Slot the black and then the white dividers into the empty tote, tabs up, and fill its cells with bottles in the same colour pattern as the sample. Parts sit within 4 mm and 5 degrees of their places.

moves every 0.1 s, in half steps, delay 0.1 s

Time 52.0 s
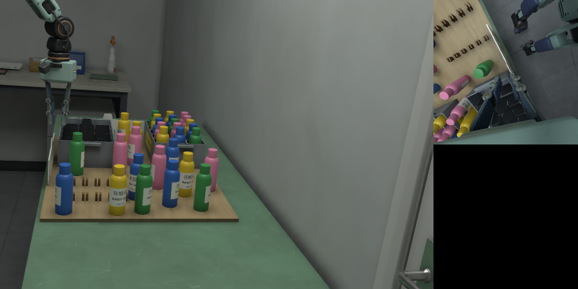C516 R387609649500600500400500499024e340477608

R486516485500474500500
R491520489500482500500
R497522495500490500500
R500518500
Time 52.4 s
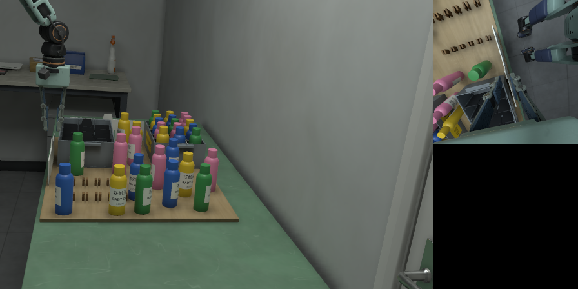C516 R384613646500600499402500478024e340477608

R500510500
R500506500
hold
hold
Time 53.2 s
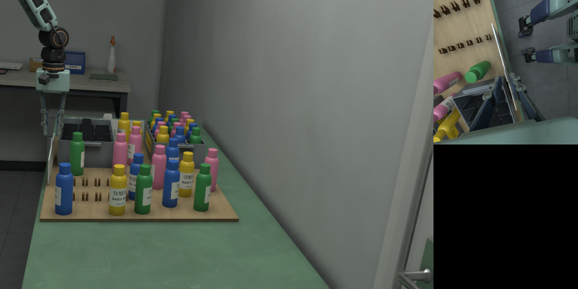C516 R384617646500600499403500478024e344478607

R498536501
R498528501
R500520500
R500512500
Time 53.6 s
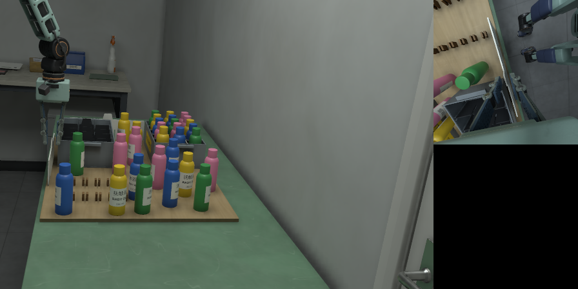C516 R384624646499600500402499478024e353481607

R500506500
hold
hold
R500498500500500500476
hold
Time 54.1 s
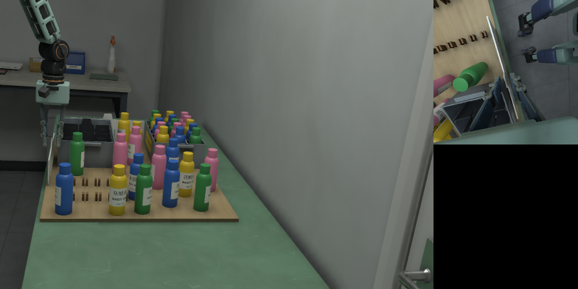C516 R384625646499600500402499478024e355482608

hold
hold
hold
hold
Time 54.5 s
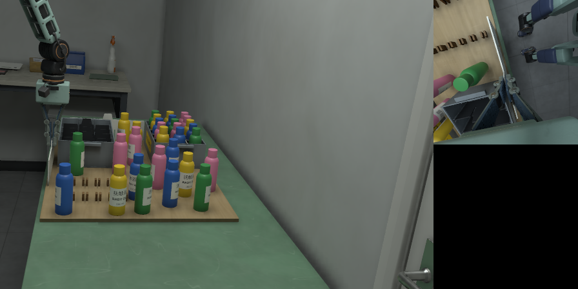C516 R384625646499600500402499478003e354482608

hold
hold
R500484500
R500462500
R500438500
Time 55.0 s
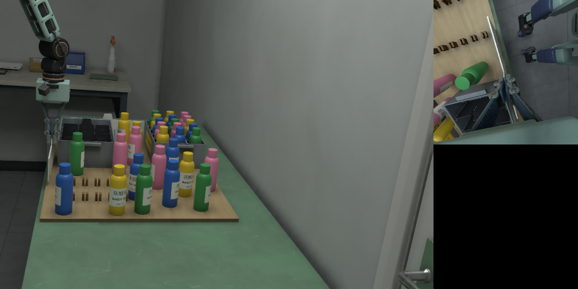C516 R384623646499600500402499478002e353481607

R500420500
R503408505
R506402517
R513406537
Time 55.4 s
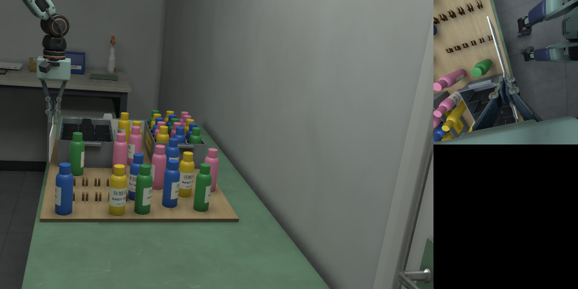C516 R385604647500600500402500479002e334476609

R524420553
R534440570
R540460583
R544480593
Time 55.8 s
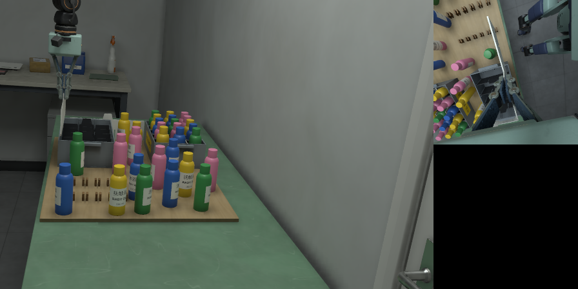C516 R391589660499600499402499478002e330475611

R544494597
R543504596
R540510595
R538522592
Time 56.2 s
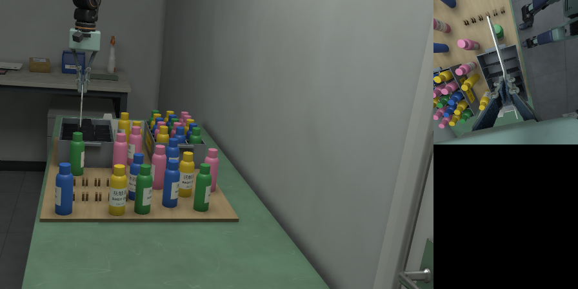C516 R400588680499600499402498478002e355482611

R535534582
R525542555
R513544529
R505532511
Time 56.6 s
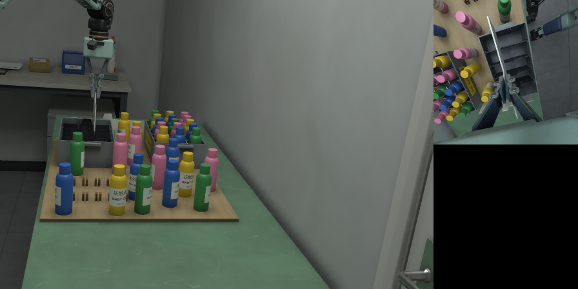C516 R407596695499600499402499478002e371492622

R501520502
R499510498
R500506500
R502504499
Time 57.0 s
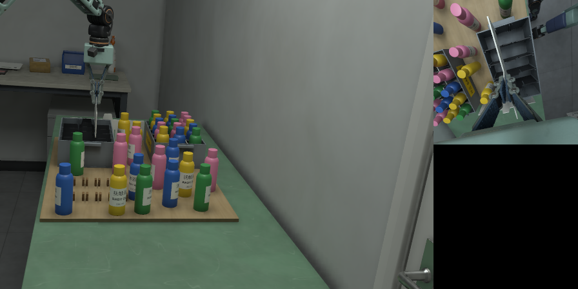C516 R407600696499600499402499478002e373494624

R500502500
hold
R500500500
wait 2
R500506500500498500500
R500512500
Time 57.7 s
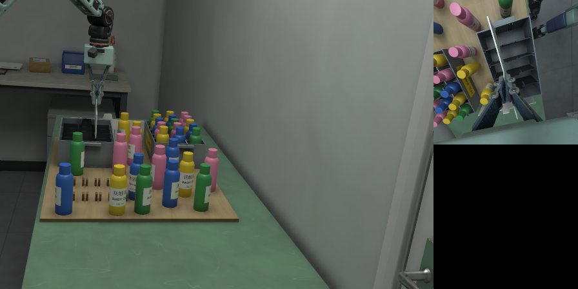C516 R407601696499600499402499478002e373495624

R500518500
R500522500
R500530500
R500538500
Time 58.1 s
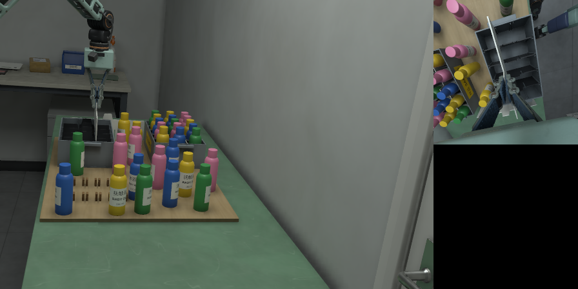C516 R407604696499600499403499477002e374496625

R500550500
R500558500e522524510
R500558500e524524509
R500550500
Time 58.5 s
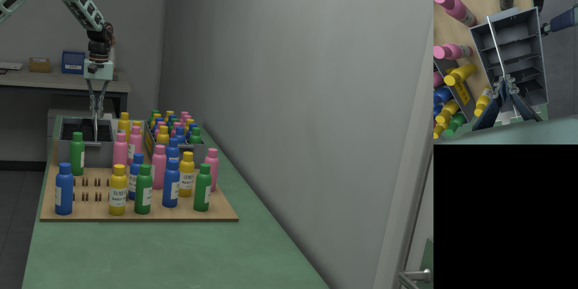C516 R407615696499600499403499477002e378500627

R500534500
R500522500
R500512500
R500506500
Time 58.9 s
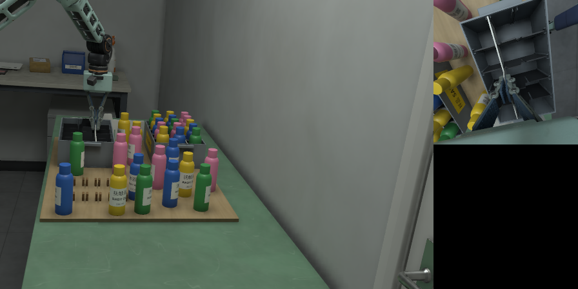C516 R407624696499600499403499477002e382503629

hold
hold
R500500500500500500510
hold
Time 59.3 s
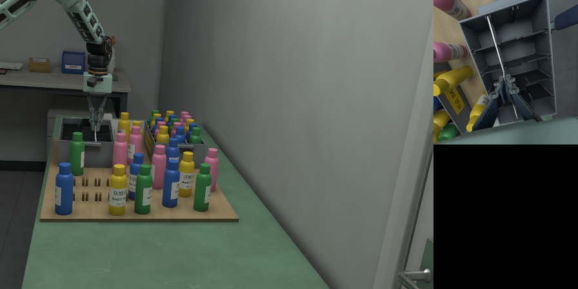C516 R407624696499600499403499477002e382504629

hold
R500498500
hold
hold
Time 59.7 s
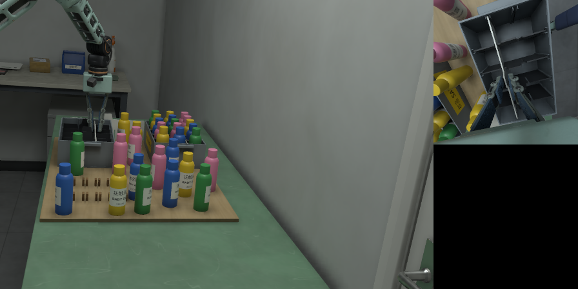C516 R407624696499600499403499477016e382504629

R500496500
R500482500
R501464502
R501446509500508500500
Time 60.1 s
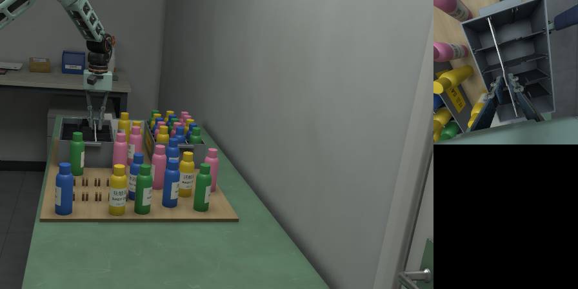C516 R407621696500600499403499477016e381503629

R500434519500518500508
R499446529500528500500
R500466538500536500500
R500482542500536500500
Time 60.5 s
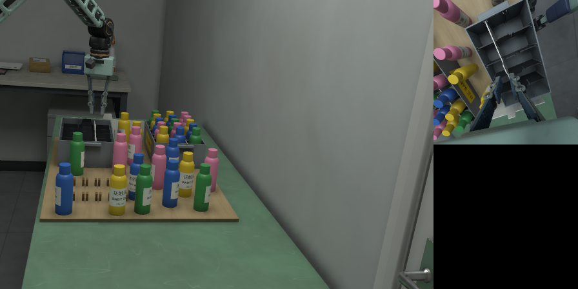C516 R407609701500600500400500493024e376499629

R500488542500536500500
R500492538500536500500
R501496539500536500500
R501498539500536500500
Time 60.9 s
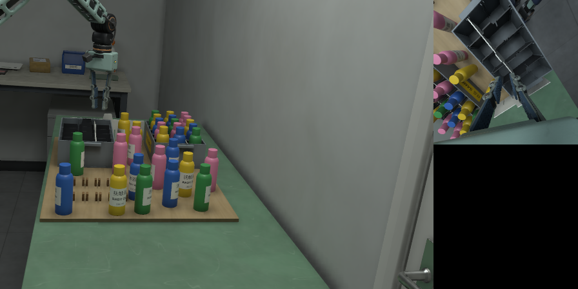C516 R408607710500600499402500521024e375500636

R502500541502538499500
R501500539502536499500
R500500538501536502500
R501500539501536502500
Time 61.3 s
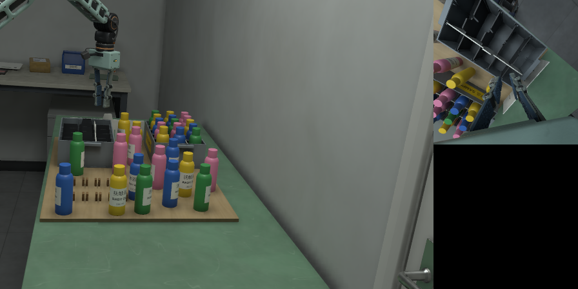C516 R408607719499600500412500548024e375504644

R501502539502538499500e499520529
R499502540502538499500
R500502542502536499500
R501502539500536500500
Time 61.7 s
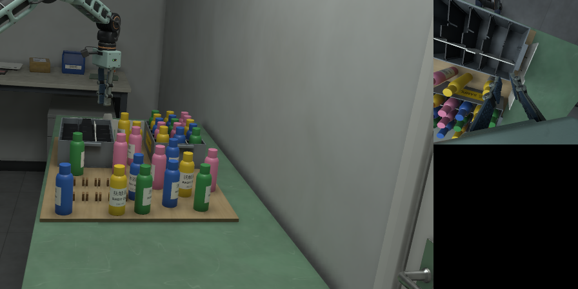C516 R408607728499600500430499571024e374508651

R501504539500536500500
R501504539500536500500
R500506538502536499500
R501508539502536499500
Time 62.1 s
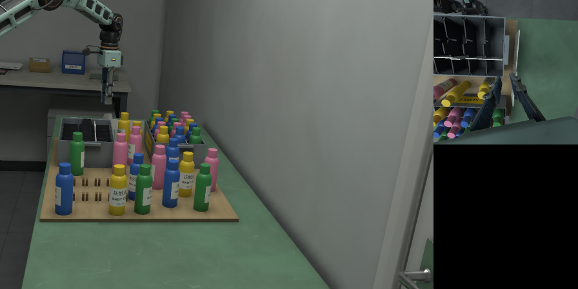C516 R408608737499600500452500588024e373514659

R502512537500532500500
R501518532500528500500
R500522523502522499500
R500522512
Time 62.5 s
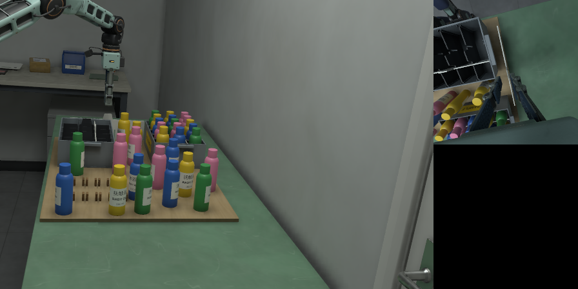C516 R409611744499600500474500597024e371521666

R501518502
R500514500500500500500
hold
R500502500
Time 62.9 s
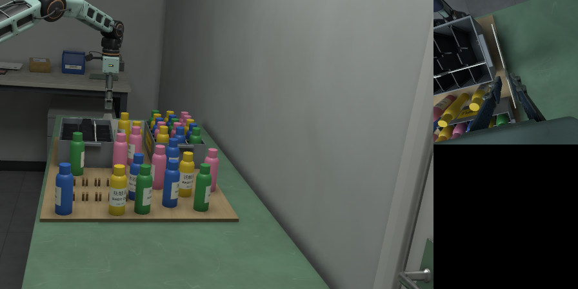C516 R409615745500600500477500597024e371523668

hold
hold
hold
R501514502
R503528501499500503500
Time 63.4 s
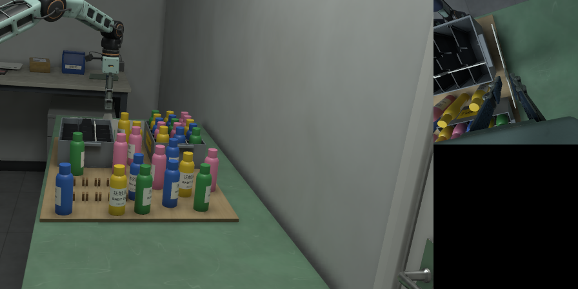C516 R409615745500600500477500597024e372523668

R503538501
R503538501
R500530500
R500520500
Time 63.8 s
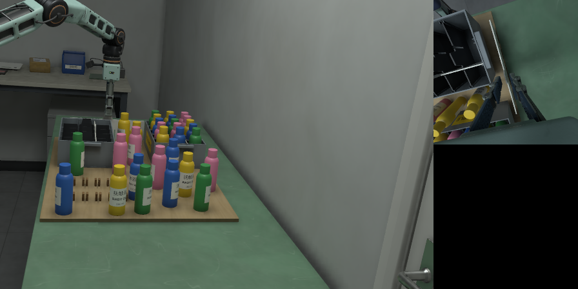C516 R409622745499600500477500597024e373527669

R500512500
R500506500
hold
hold
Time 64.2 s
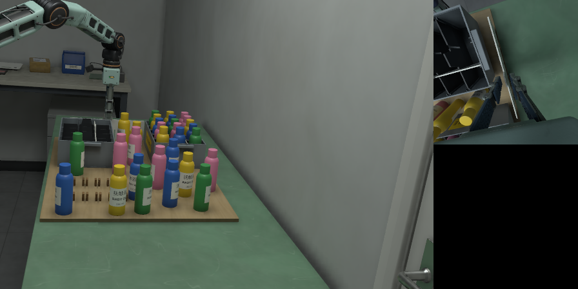C516 R409625745499600500477500597024e373528670

R500500500500500500476
R500500500
hold
hold
hold
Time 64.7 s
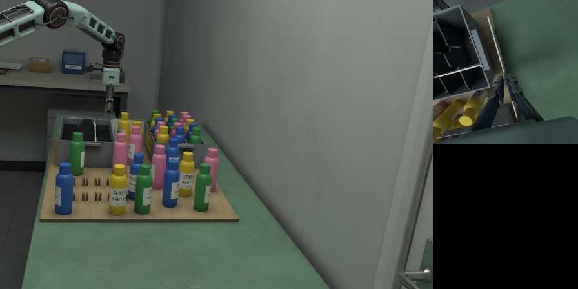C516 R409625745499600500477500597004e373528670

hold
hold
hold
R500482500
R500462500
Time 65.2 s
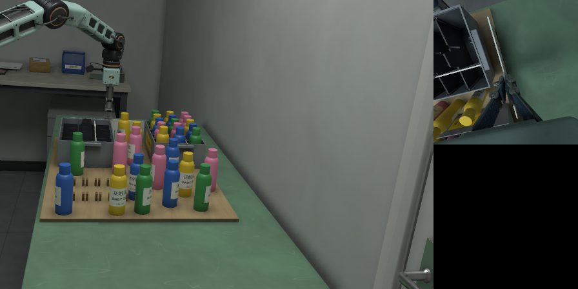C516 R409625745499600500477500597002e373528670

R500438500
R499422498
R497408492500496500500
R495408484500488500500
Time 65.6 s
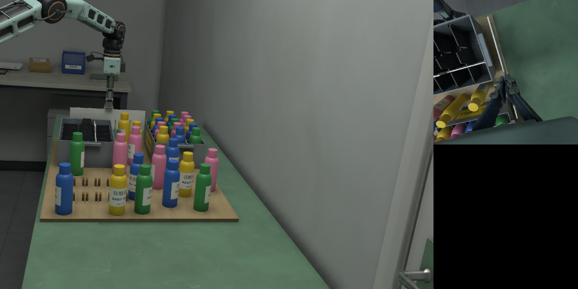C516 R409613745499600500477499597002e371523668

R492420472500478500500e497454469
R488444462497470499500e502456461
R489464460497466499500e499458461
R487474461498464501500
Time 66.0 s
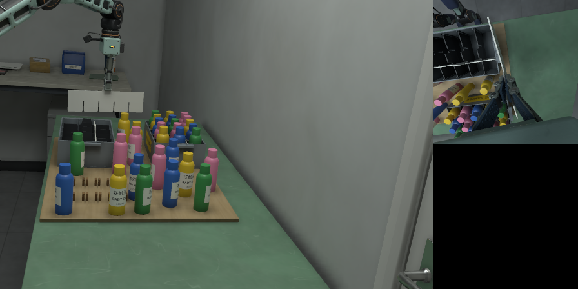C516 R408596739500600500462500592002e370513661

R487482461498464501500
R489488460498466501500
R487492461500466500500
R487494461500466500500
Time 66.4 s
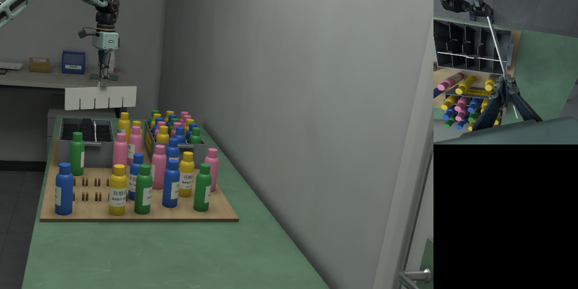C516 R405591731499600499438500579002e369505652

R488496458498466501500
R489498460498466501500
R489498460498466501500
R487500461500466500500
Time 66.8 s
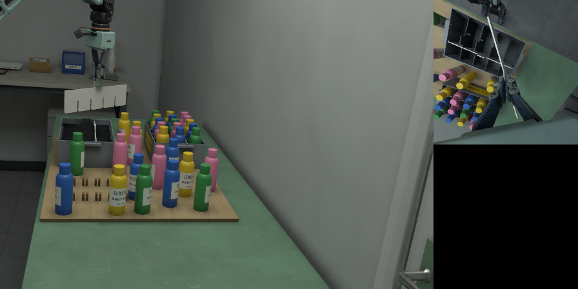C516 R402591722499600499420500560002e368498644

R487500461500466500500
R489500460497466499500
R489500460497466499500
R489500460498466501500
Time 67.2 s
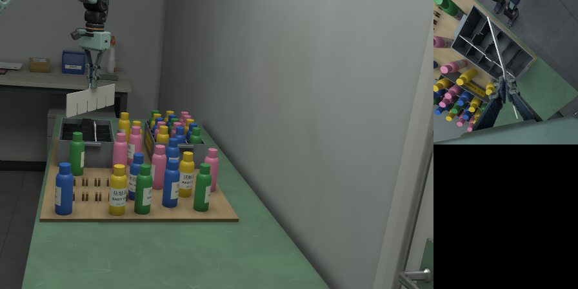C516 R399591713500600499407500536002e366493637

R487498461498464501500
R487500461500466500500
R487502461500466500500
R486504459498466501500
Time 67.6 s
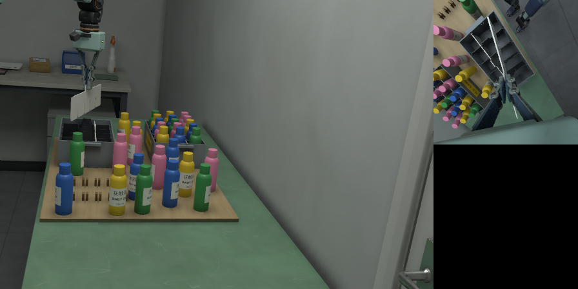C516 R397591704501600499401501510002e363489630

R489510460498466501500
R490518464498468501500
R493530474500476500500e506500482
R496538482500484500500e513506490
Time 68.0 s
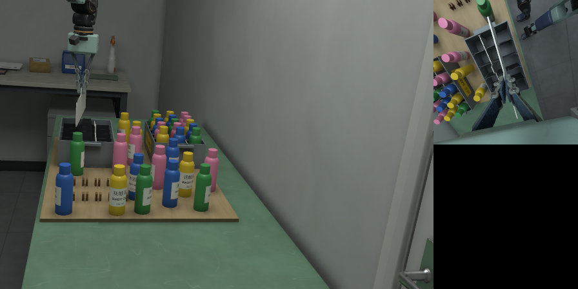C516 R394593696500600499401500485002e361486624

R497532492
R499520498
R499512498
R500506500
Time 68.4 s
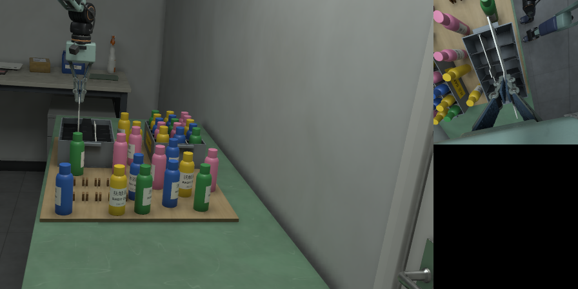C516 R393600693500600499403500478002e363487623

R500504500
hold
R500500500500498500500
hold
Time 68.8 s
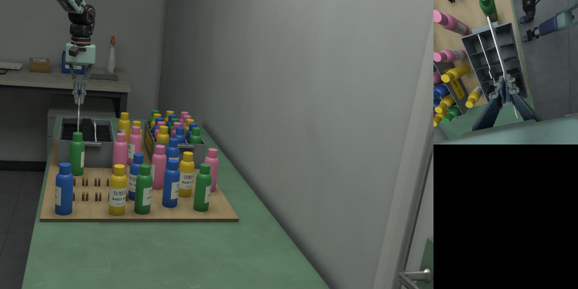C516 R393601693500600499403500478002e363488623

hold
R501506502
R501514502
R502520499
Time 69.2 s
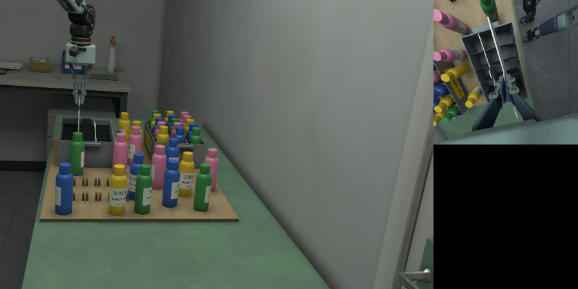C516 R393601693500600499403500477002e364488623

R501522497
R500528500501500502500
R500538500
R500550500
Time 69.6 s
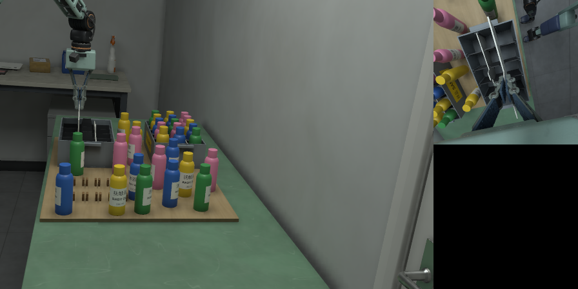C516 R393606693500600499403500477002e366490624

R501556502
R500556500
R500550500
R500534500
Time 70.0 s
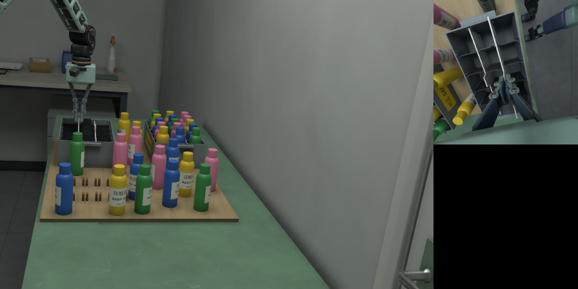C516 R393619693499600499403499477002e371494628

R500520500
R500510500
R500506500
hold
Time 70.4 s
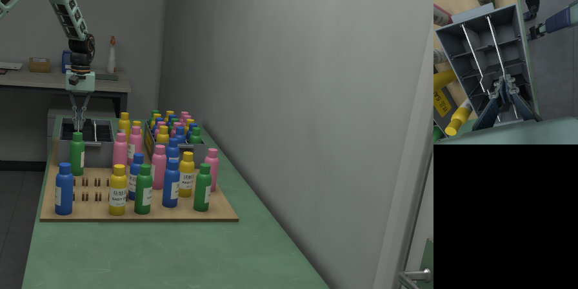C516 R393624693500600499403499477002e373497630

hold
R500500500
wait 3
R500500500500500500510
R500502500
hold
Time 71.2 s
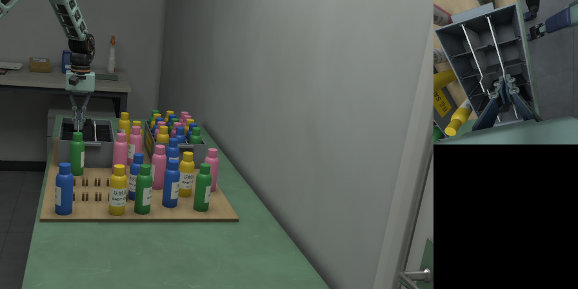C516 R393624693500600499403499477003e373497630

hold
hold
R500498500
R502492499
R502478499
